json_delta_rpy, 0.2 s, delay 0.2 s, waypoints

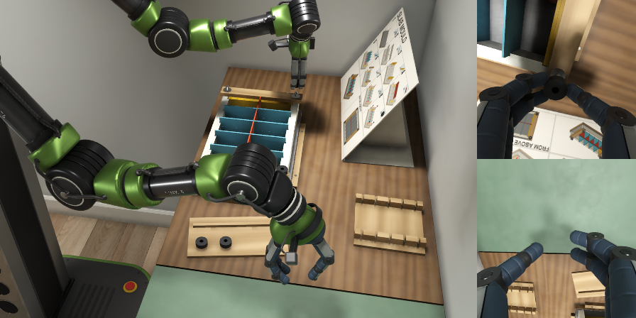R 728 -337 1050, 10 -4 -99, -99 -6 -9, 32, tips 0 -25 145, 12 24 147, -12 24 147. L 662 390 990, 1 -7 -100, -17 98 -7, 18, tips 0 19 145, 12 -18 147, -12 -15 146. Base. Camera 730 -963 1833, -13 75 -64, 99 17 0

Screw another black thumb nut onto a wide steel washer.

{"right": {"position": {"x": 0.1, "y": 0.1, "z": -0.1}, "rotation": {"roll": 0.1, "pitch": 0.0, "yaw": 0.3}, "thumb": {"thumb_x": 0.0, "thumb_y": 0.3, "thumb_z": -0.1}, "index": {"index_x": 0.0, "index_y": 0.7, "index_z": 0.0}, "middle": {"middle_x": 0.0, "middle_y": 0.1, "middle_z": -0.1}}, "left": {"position": {"x": 2.7, "y": -0.1, "z": -13.8}, "grip": 0.03, "thumb": {"thumb_x": 0.0, "thumb_y": -9.9, "thumb_z": -3.6}, "index": {"index_x": 0.0, "index_y": 10.2, "index_z": -3.7}, "middle": {"middle_x": 0.0, "middle_y": 7.0, "middle_z": -2.2}}, "base": {"forward": -0.3, "left": -0.1, "turn_left": -0.1}}
